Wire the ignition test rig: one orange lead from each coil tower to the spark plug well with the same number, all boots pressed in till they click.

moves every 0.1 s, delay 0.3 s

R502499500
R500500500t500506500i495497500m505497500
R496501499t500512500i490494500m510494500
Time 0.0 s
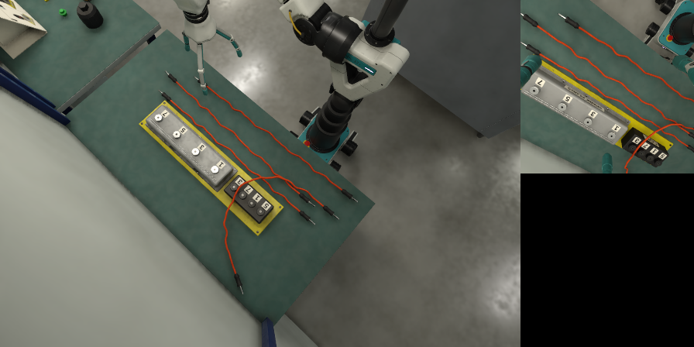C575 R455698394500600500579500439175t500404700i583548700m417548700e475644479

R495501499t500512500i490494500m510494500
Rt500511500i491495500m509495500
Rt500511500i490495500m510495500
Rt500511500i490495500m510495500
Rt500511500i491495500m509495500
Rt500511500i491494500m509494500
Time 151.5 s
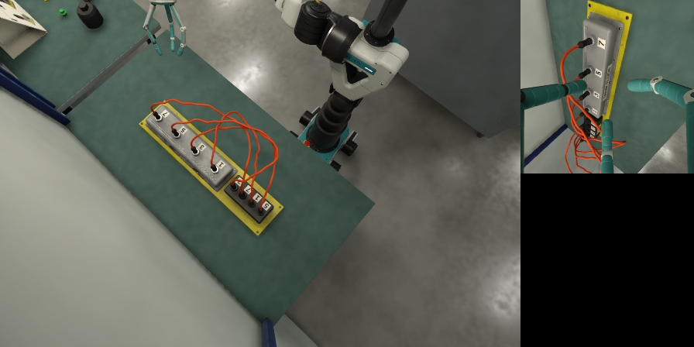C575 R415719422497577437584536540060t500464699i531518699m469518699e481708511

hold
hold
hold
hold
hold
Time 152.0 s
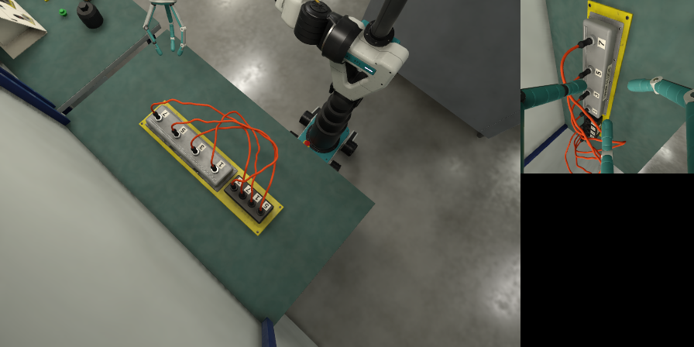C575 R415719422497577437584536540060t500464699i531518699m469518699e481708511

hold
hold
hold
hold
hold
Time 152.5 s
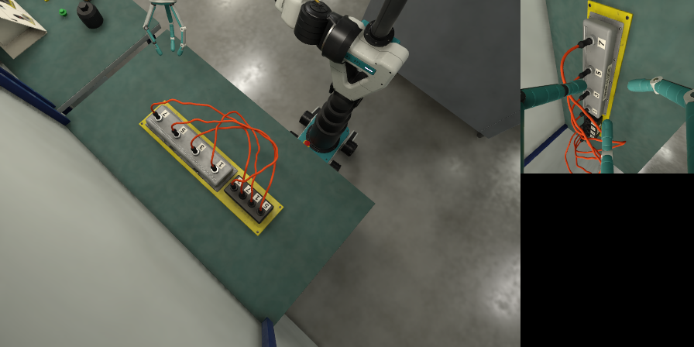C575 R415719422497577437584536540060t500464699i531518699m469518699e481708511

done
